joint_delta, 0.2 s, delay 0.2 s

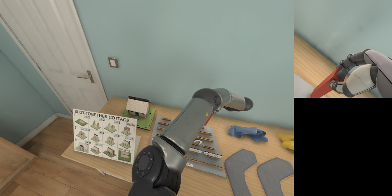R joints 50 121 -4 55 -95 65 106, -239 -649 210, 25 -1 -97, 0 -100 0, 21, tips 13 22 104, 20 56 105, 5 56 105, -8 35 48. Torso joints 831. Base. Head -75 40. Camera 70 -85 713, 21 -74 -64, -96 -27 0

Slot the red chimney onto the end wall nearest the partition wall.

R288452653610568502493485t501516495i499492498m500493498r500501499 E501500
